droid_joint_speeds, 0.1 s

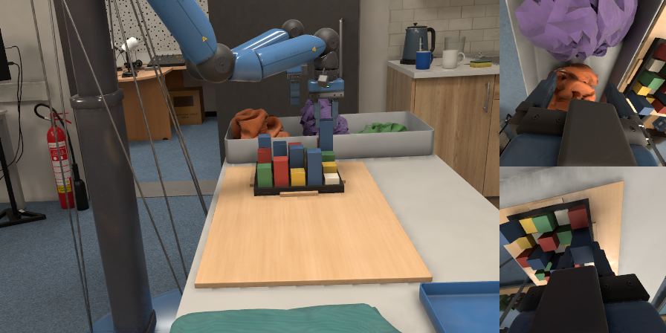R joints -26 24 77 0 -102 -64, 528 1 164, -1 -1 -100, 100 -1 -1, 37. L joints 10 6 107 0 -112 -10, 454 282 185, 0 0 -100, 0 -100 0, 94. Torso joints 815. Base. Camera 382 -1309 480, -6 95 -32, 100 4 -6

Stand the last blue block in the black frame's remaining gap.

[-0.01, 0.00, -0.44, 0.00, 0.44, 0.01, 0.71, 0.01, 0.00, 0.00, 0.00, 0.00, -0.01, 0.00, 0.000, 0.000, 0.000, 0.00]
